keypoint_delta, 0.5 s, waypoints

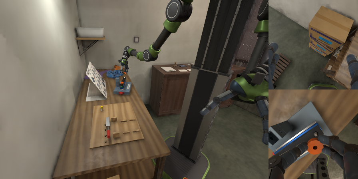R -101 450 1291, 0 100 0, 58 0 81, 20, tips 0 -17 144, 12 18 146, -12 21 146. L 283 236 266, -46 77 -44, -69 0 73, 126, tips 0 75 145, 12 -74 147, -12 -74 147. Base. Camera 618, 1 45 89, 100 -2 0

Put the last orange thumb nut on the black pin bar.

R501501505508500514490499490t500518493i500485494m500480492 L500500499 B500500500
